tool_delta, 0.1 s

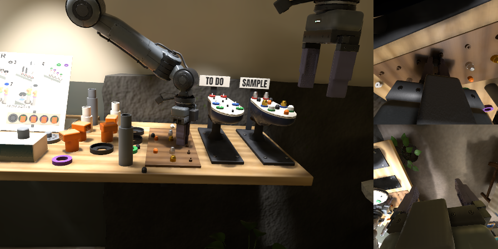R 245 60 521, 0 100 0, 8 0 -100, 94. L 5 323 929, 0 100 0, -43 0 -90, 17. Base. Camera 345, 2 27 96, 100 -6 0

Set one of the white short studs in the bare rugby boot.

R500500500 L501500493500500500493
